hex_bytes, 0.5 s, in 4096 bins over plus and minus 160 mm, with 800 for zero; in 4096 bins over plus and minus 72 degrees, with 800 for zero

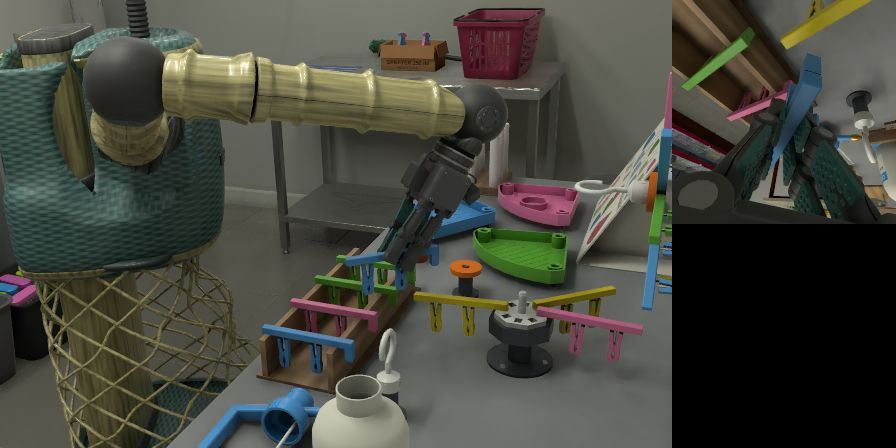R 73 451 1035, -51 85 -15, 28 0 -96, 10. Camera 615, -2 36 93, 100 5 0

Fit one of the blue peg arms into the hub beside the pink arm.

A66B886A85C9801444FFF
